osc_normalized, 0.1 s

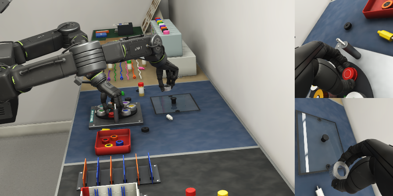R 651 -67 115, 0 0 -100, 79 62 0, 29, tips 13 18 105, 21 60 105, 6 59 105, -8 36 47, -18 35 43. L 450 -36 38, 0 0 -100, -77 64 0, 20, tips 13 -22 104, 20 -56 105, 5 -54 105, -8 -35 47, -18 -35 43. Base. Camera 201 -1726 604, 21 93 -29, 97 -24 -7

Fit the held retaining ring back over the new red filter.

[-0.028, 0.005, -0.002, 0.000, 0.000, 0.000, 0.67, 0.000, 0.000, 0.000, 0.000, 0.000, 0.000, 0.000, 0.000, 0.000, 0.000, 0.000, 0.000, 0.000, 0.000, 0.000, 0.000, 0.000, 0.000, 0.000, 0.000, -0.009, 0.43, 0.001, 0.006, 0.001, 0.000, -0.008, 0.001, 0.000, -0.006, 0.000, 0.000, 0.000, 0.000, 0.000, 0.000, 0.000, 0.000, 0.000, 0.000]
